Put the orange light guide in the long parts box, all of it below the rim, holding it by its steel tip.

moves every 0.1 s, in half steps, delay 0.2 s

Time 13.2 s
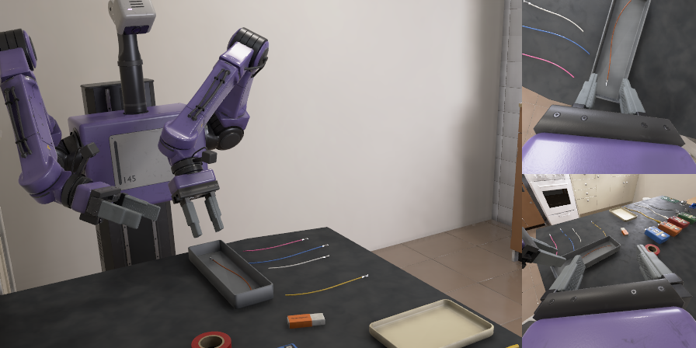C515 R443586496592533479486479403094e364510560 L466604530528586457416500445059e492516616

L489466517
L496486507
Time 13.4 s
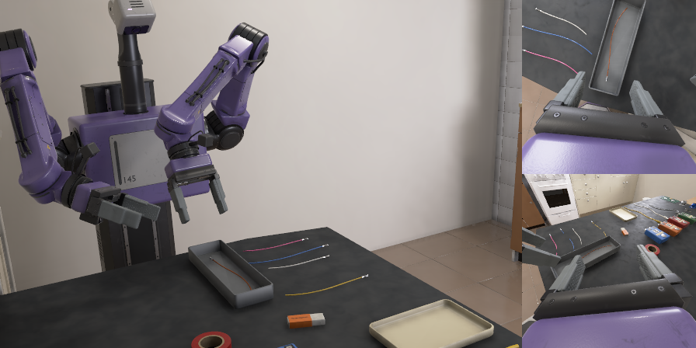C515 R443586497592533479486479403094e364510560 L465597533528586457416500445094e492513620

hold
hold
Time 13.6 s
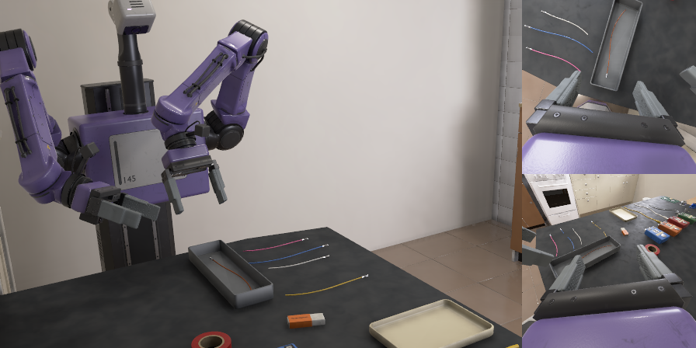C515 R443586497592533479486479403094e364510560 L464595534528586457416500445094e492513621

hold
hold
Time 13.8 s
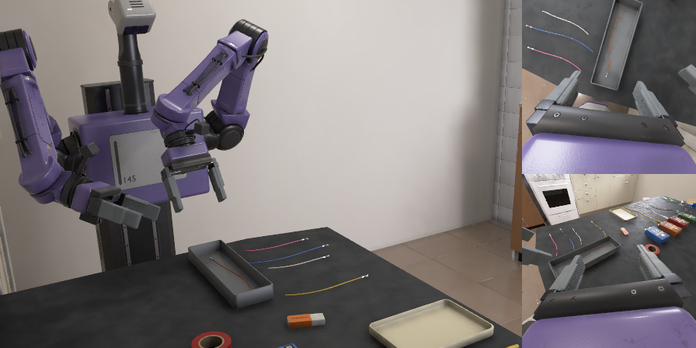C515 R443586496592533479486479403094e364510560 L464594534528586457416500445094e492513621

hold
hold
